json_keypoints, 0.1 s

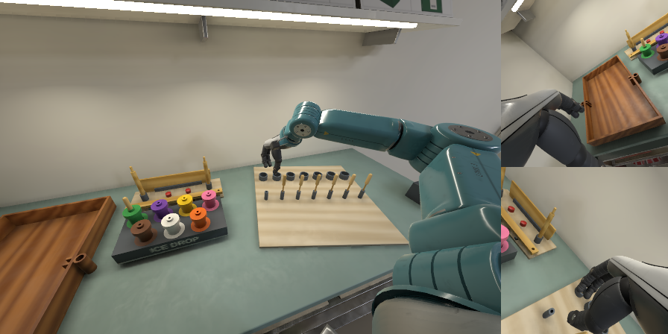R 518 -419 179, 0 1 -100, 98 -21 0, 31, tips 15 24 125, 24 70 125, 6 70 125. L 389 391 315, 0 0 -100, -100 0 0, 96, tips 15 12 123, 21 -106 124, 4 -106 125. Base. Head -38 33. Camera 172 -55 501, 66 -52 -54, -62 -79 0
{"right": {"points": [517.0, -420.1, 299.1, 492.7, -414.0, 179.0, 542.5, -424.6, 179.2], "thumb": [15.1, 24.1, 124.6], "index": [23.9, 70.2, 125.3], "middle": [6.2, 69.8, 124.9]}, "left": {"points": [388.8, 391.1, 435.3, 330.5, 391.1, 315.4, 446.5, 391.0, 315.2], "thumb": [15.1, 12.0, 123.1], "index": [21.2, -105.7, 124.2], "middle": [4.1, -106.2, 125.3]}, "base": [0.0, 0.0, 0.000], "head": [-0.664, 0.575]}

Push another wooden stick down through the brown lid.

{"right": {"points": [501.3, -461.2, 287.1, 476.3, -455.5, 167.1, 526.2, -467.1, 167.1], "thumb": [15.2, 24.6, 124.4], "index": [23.8, 70.2, 125.3], "middle": [6.2, 69.9, 124.8]}, "left": {"points": [388.8, 391.0, 435.3, 330.5, 391.0, 315.4, 446.5, 391.0, 315.1]}}
